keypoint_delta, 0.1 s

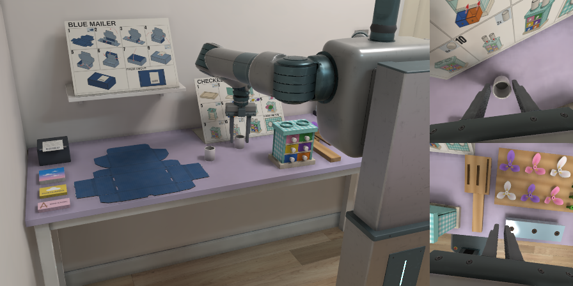R 584 546 1730, -1 100 0, 95 1 32, 14. L 119 728 1731, 0 100 0, 100 0 6, 56. Base. Camera 762, 1 39 92, 100 -1 0

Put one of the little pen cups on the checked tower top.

L500500499480500500520500502
